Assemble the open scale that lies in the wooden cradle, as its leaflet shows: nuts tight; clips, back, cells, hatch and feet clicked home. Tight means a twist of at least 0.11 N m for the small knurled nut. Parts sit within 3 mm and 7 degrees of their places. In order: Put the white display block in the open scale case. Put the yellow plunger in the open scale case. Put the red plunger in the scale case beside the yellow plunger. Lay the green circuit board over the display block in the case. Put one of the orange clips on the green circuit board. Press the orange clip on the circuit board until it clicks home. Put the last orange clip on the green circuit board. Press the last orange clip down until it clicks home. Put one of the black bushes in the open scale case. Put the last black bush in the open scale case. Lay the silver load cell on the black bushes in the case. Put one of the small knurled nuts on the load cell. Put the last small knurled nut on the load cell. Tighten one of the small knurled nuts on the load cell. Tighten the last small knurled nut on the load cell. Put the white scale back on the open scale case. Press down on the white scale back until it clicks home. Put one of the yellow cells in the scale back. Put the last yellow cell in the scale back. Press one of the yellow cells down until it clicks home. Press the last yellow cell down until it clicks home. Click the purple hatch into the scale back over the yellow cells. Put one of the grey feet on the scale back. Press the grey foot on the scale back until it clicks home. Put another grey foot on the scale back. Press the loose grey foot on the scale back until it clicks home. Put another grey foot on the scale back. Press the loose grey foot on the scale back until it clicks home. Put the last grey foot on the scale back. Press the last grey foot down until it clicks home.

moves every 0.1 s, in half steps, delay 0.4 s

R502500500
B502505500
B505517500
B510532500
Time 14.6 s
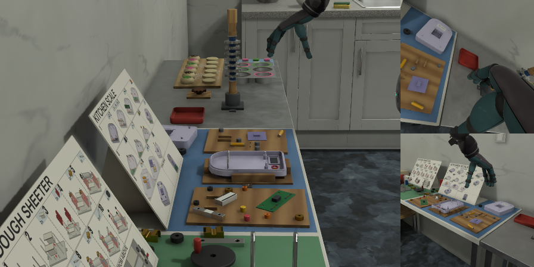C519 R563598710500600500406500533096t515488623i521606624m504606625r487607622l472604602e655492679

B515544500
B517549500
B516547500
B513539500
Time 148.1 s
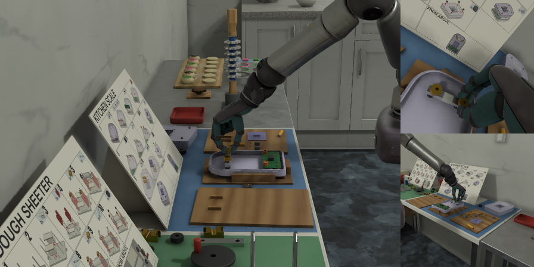C519 R515647641500600500401500517009t516533624i524556626m506557625r490543556l478542551e590542588

R500500502500490500500t500499500i500501500m500501500e491512494
R500500502500450498500t500497500i500503500m500504500e468518513
R500500502500408498500t500495500i500506500m500507500
R502498502500378500500t500494500i500508500m500508500r500499502l500498503e426516571
R502498502498366502500t500498500m500505500r500498506l500499503
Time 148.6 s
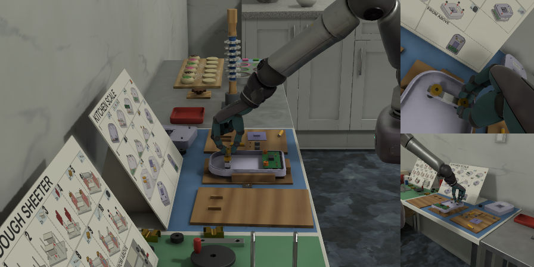C519 R514646641500600500401500517011t515532625i524557626m506558625r490542558l479541552e590542588

R504498501498362502500t500501500i500503500m500502500l500498505
R504498501498362500500l500500503
R506498503498360500500r500500502l500500503e432546572
R506498503498360500500r500500502
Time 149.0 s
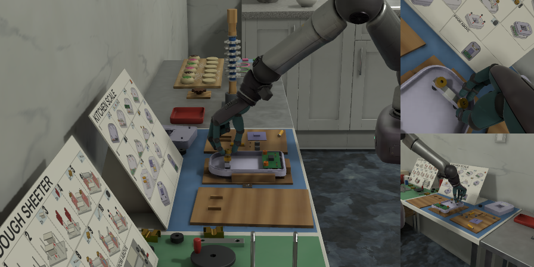C519 R514647641501600501403502476022t515527625i524563626m506564625r490542557l478541552e583545593

R506498503498360498500r500500502
R504498503498362498500r500500502l501500501
R504498503498362498500l501499502
R504498503498362498500l500499501
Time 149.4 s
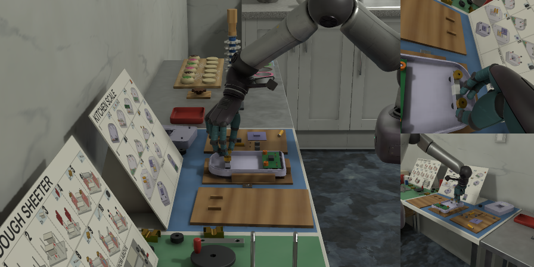C519 R514647640500600502449501414024t515528625i524566626m506566625r490540563l478540557e571549606

R504498503500362498500l500499501
R502498502500362500500
R500498500500362500500
R500498500500362500500
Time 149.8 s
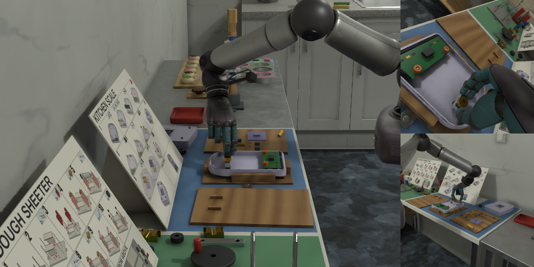C519 R514647641499600501527501404023t515528625i524566626m506566625r490540565l479540559e563558613

R502500500500362498500
R502498500500362498500
R502498500500362498500e551508395
R502498500500362500500e568530367
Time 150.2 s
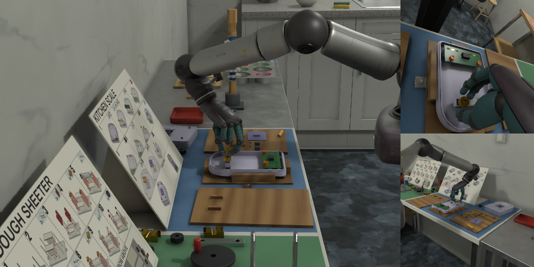C519 R514647641499600500588501452023t515528625i524566626m506566625r490540566l478539560e561565611

R502498500502362500500e585552349
R502496500502362500500e599564352
R502494500502360502500e603548373
R502492502502360502500
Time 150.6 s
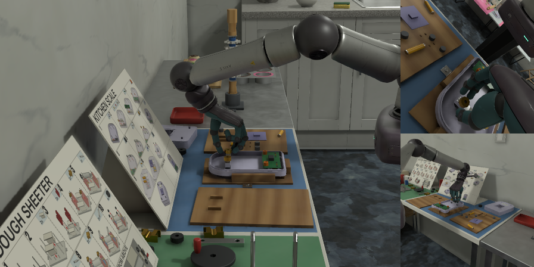C519 R514647641499600499596501529023t515528625i524566626m506566625r490540566l479539560e566566598

R502492502501360504500
R504494503501362504500
R508496503502364502500t496501499
R506498503501374504500
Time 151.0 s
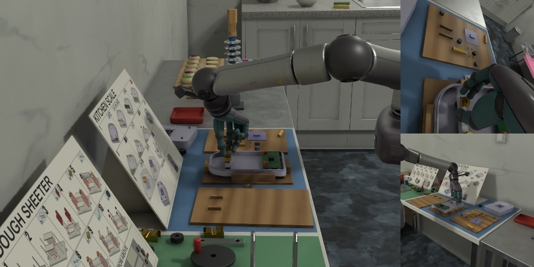C519 R514648640501600498546501589023t515528625i524566626m506566625r490540566l479539560e580574575

R504498503503410505500
R504496501
hold
hold
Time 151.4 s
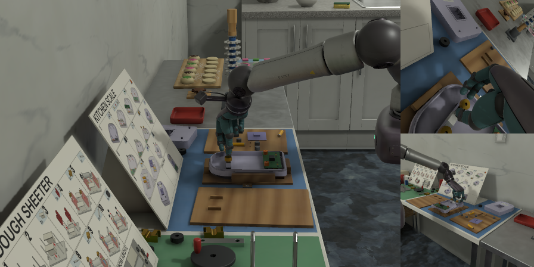C519 R514647641502600498467503595023t515528625i524566626m506566625r490540566l479539560e593561571

hold
R504498503
Rt500504501i500494500m500495500
R506498503
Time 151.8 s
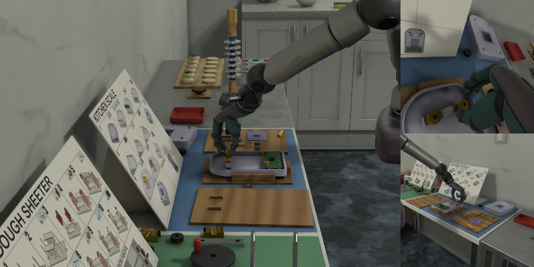C519 R514647641501600500434501575023t515528624i524566626m506566625r490540566l479539560e595546580

R506498501t500505500i500493500m500495500
R508498501t500499500i500493500m500495500
R506498501500522500500i500493500m500495500
R506498501498562500500i500493499m500499499
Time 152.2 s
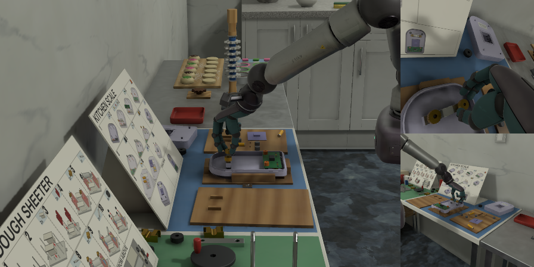C519 R514647641501600500434500575019t515529625i524563626m506564626r490540566l479539560e595545580

R504498501500600500500t501507498i499497498m500498498
R502498498500622500500t501512497i498496497m500497498r500500497l501500498
R504498501502632500500t501511497i498496498l501500497
R504498501500636500500t501508498i498495498m500496498r500500497
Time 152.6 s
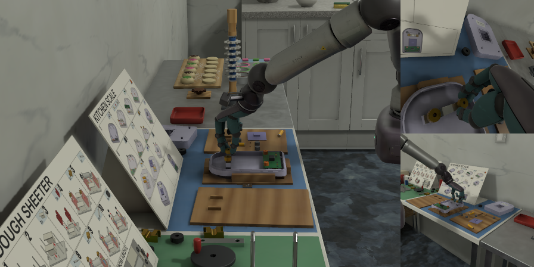C519 R515647641501600500439501579013t515530625i525556627m506559626r490540566l479539560e595546579

R504498501500638500500m500495498r500500497l501500497
R504496501500638500500
R504496501500638498500r500500497l500500498
R504496503498638498500r500500497l500500498
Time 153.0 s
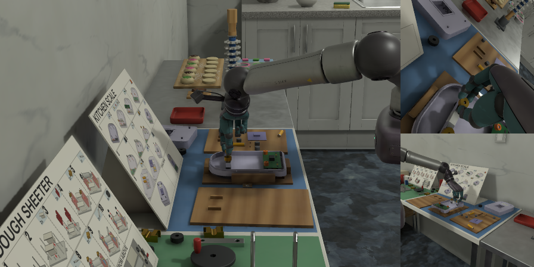C519 R515647641500600499502501600009t514533624i524556625m506559625r490540563l479539557e591570567

R504498503498638500500
R504498503498638500500r499501498l500501498e427470616
R504498503498638500500e441432628
R504496503496638499500e458404637
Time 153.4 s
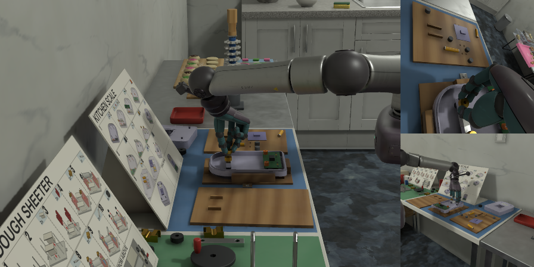C519 R515647641499600500573501568009t514533624i524556625m506559625r491540560l479539555e576580576

R502496500496638501500i499496499r500501499l500501499e476402628
R502496500498638502500e492416602
R502496498498638502500
R502496498498638502500r500501499l500501499
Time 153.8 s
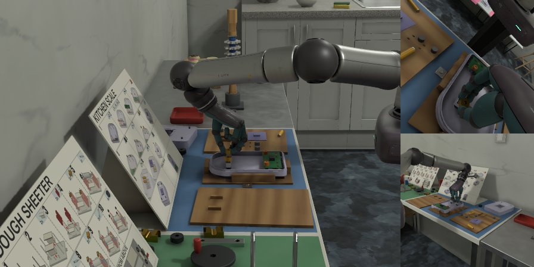C519 R515647641499600501600501496009t514533624i524555625m506559625r490541558l479540552e563578594

R500496498498638502500
R500496500498638502500t502506499i500497499m499497499
R502496500498638502500r500501501l501500501
R502496500498638502500t502508498m500496498
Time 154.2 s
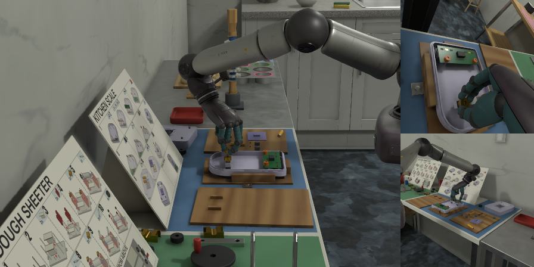C519 R515647641500600502567501426009t514533624i524556625m506559625r490542557l478541552e561564611

R502496500500638502500i499496498e552450454
R504496503500638500500r499500499l500500499
R504498503500638500500
R504496503500636502500i498496499
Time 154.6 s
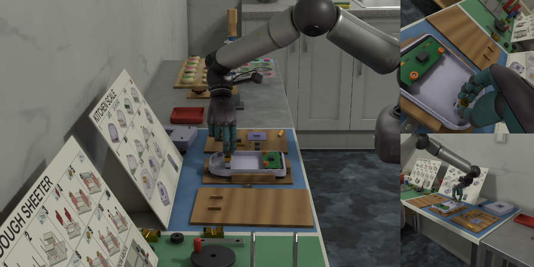C519 R515647641500600501494501400009t515533624i525556626m506559625r490543557l478542552e565555613

R504498503500636502500e579476413
R506498503500636500500e581494401
R504496501502628500500e577508401
R504496501502606500500
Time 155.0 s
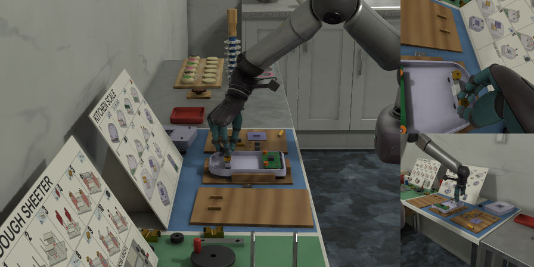C519 R515647641501600500424501435009t515533624i525556625m506559625r490543556l478542551e574546604

R502496500502588502500e548512441
R502498502502576502500
R502498502502558502500
R502496502504534501500
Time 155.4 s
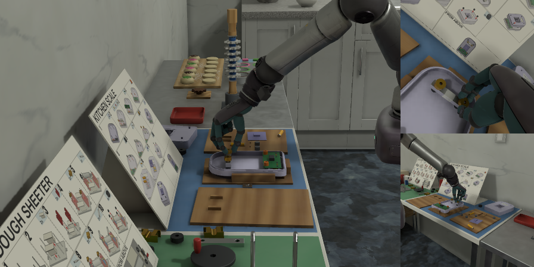C519 R515647641502600499400502506009t515534624i524557626m506560625r490542556l478542551e587544589

hold
hold
hold
hold
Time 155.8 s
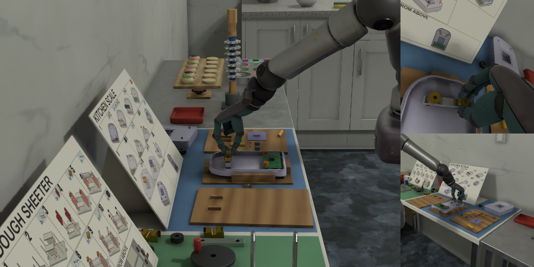C519 R515647641500600499411501546009t515534624i524557626m506559625r490542556l478542551e594546581

R500498502t500505499i499496499
R499498504500494500500t500502500i500499500m500499500
R501498504500476498500t500499500i500501500m500501500e490482525
R502498502500454498500t500497500i500504500m500504500e482476540
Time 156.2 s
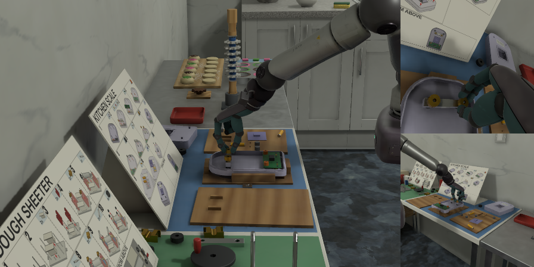C519 R515646641500600500413500550009t516534624i524557626m506559625r490542556l478542551e595548578

R502498502500438500500t500496500i500505500m500506500
R500498502500424500500t500495499i500509499r500500503l500498504e462486547
R500498500500402502500t500498500i499507499r500499504l500499503
R500498500500382502500i499503499r500498507l501498506e432504570
R500496500500370502500l501499504
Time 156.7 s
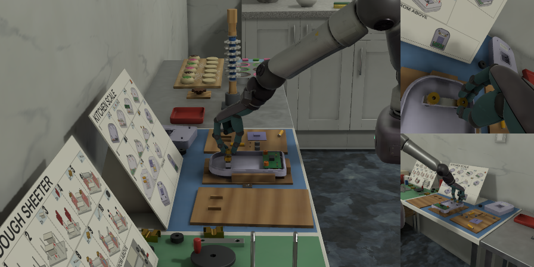C519 R515646641501600500408501540013t516532625i524560626m506560625r490542556l478542551e593546581

R502496502500364502500i500499500r500501503l501499504
R502496500498362502500i500499500r500500502e422528585
R504498503498362500500r500500502
R504498503498362498500l500500501
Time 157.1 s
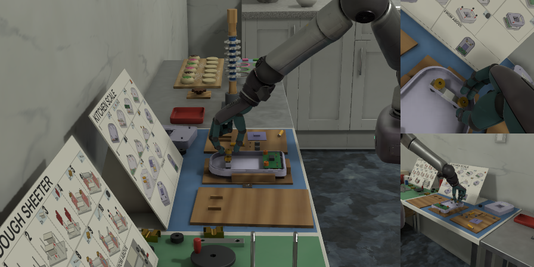C519 R515647641501600500401501490023t515528624i524567625m506565625r490541561l478540555e586544591

R506500503498362498500r500499501
R506498503498362498500
R506500503498362498500e455560531
R504498503500364498500
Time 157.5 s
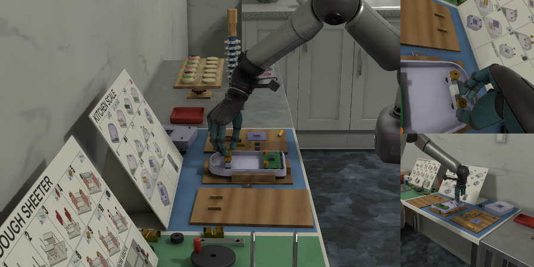C519 R514646641500600501437501422023t515528625i524566625m506565625r490541565l479539559e573548604

R504500503500364498500
R502498502500364498500
R502498500500364498500
R502498500500364498500
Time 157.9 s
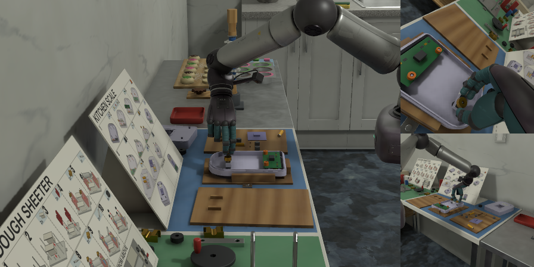C519 R515646641499600501512501401023t515528625i523566625m506565625r490540566l478539559e564555613

R502498500500364500500
R502498500500364500500e522518425
R500498500500364500500
R502498500500364498500e553508397
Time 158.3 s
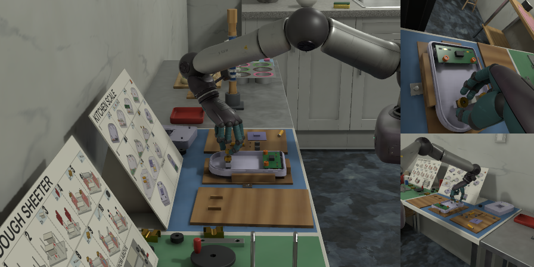C519 R515646641499600501579501438023t515528625i523566625m506565625r490540566l478539559e561564612

R502498500502364498500e568524375
R502498500502364500500e583546359
R502498500502362500500e596562357
R502494500502362502500e603546377
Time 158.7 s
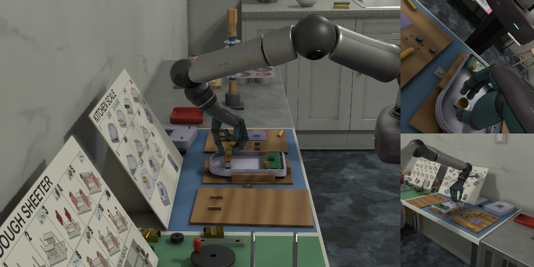C519 R515647641499600499599501512023t515528625i523566625m506565625r490540566l478539559e564566601

R502492502502362502500
R502492502502364502500e592466442
R504494503502364502500e579432474
R504496503501368504500
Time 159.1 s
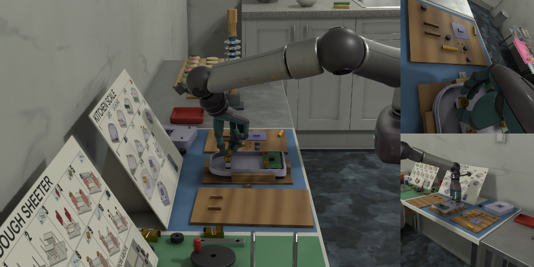C519 R515647641500600498561501579023t515528625i523566625m506565625r490540566l478539559e576571579

R505496505501380504500
R505496505503416505500
hold
hold
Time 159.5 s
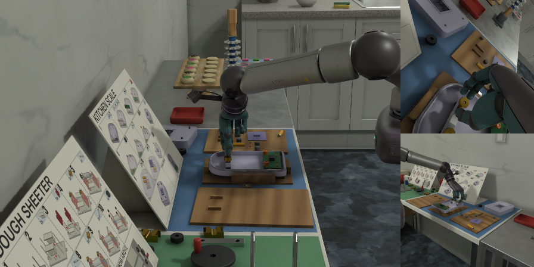C519 R515647641502600498487502599023t515528625i523566625m506565625r490540566l478539559e591568568

R502498500500496502500
hold
hold
hold
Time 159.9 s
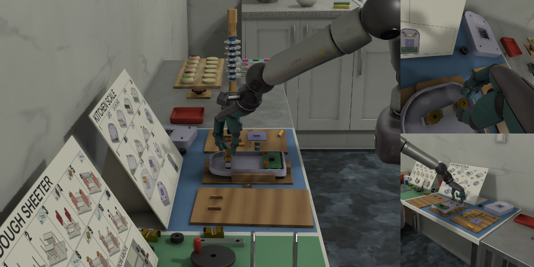C519 R515646641501600500437501578023t515528625i523566625m506565625r490540566l478539559e595549577

Rt500506500i500496500m500495500
hold
Rt500506500i500496500m500495500
Rt500500499i500496500m500495500
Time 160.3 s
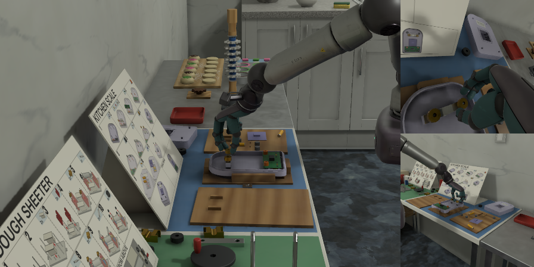C519 R515646641501600500435501576023t515528625i523566625m506565625r490540566l478539559e596548577

Ri500496500m500495500
Ri500496500m499500500
Ri500496501m500501500
R504500501i500496500
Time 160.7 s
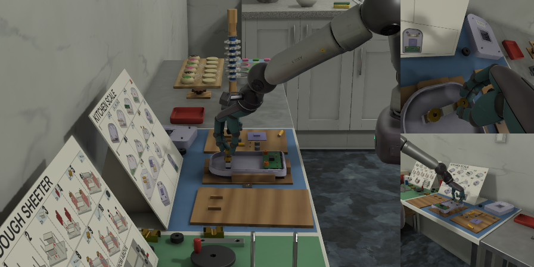C519 R515646641501600500436501576014t515532625i524562625m506560625r490540566l478539559e596548577

Rt500502499i500499499m500498499
Rt500505499i499498498m500496499r500501498l501501498
Rm500497499r500500497
Rr500500497l501500497
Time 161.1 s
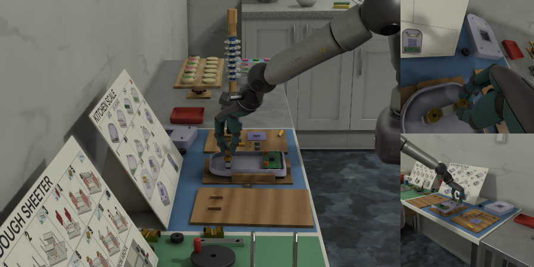C519 R515646641501600500436501577013t515530624i524558626m506559626r490540566l478539559e596548578

R504500503500520500500r500500497l500500498
R504500503500558500500t500505499i500497499m500497499l500500498
R502500500500596500500r500501498l500501498
R502498500500620500500t500506499r500501498l500501498
R502498500502630500500i499497499r500501498l500501498
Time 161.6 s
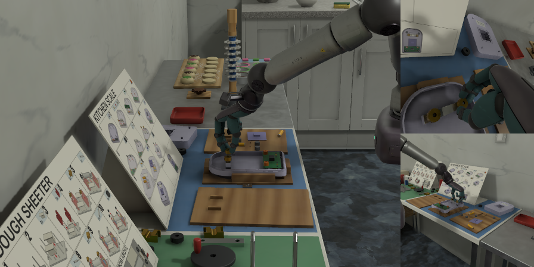C519 R515647641501600500436501577012t516531624i523558625m506558625r490540563l479540557e596548577

R502498500502636500500t502507498i499496499m499496498r500501498l500501498
R502498502502636500500r500501498l500501498
R502498502500638500500t503507498r500501498
R502498502498638500500m500496498r500501498l500500499
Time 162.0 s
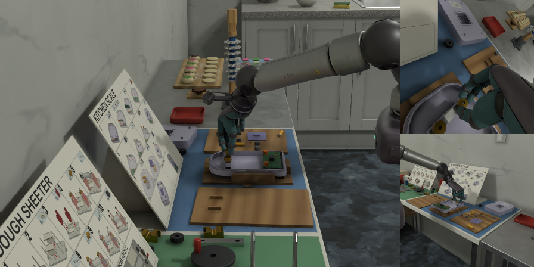C519 R515647641501600499474502597011t514532624i524557625m507558625r490541560l478540555e593567567

R502498502498638500500
R502498502498636500500e414494608
R504498503498636498500e426458620
R503498505496636499500e441424630
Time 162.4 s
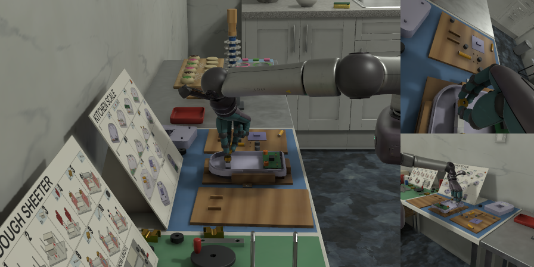C519 R515647641499600500550501587010t514533624i524557625m506558625r490542558l478542552e580582572

R501498504496638499500e458402637
R502496502498638502500e476402626
R500496502498638502500e493408610
R500496502498638502500
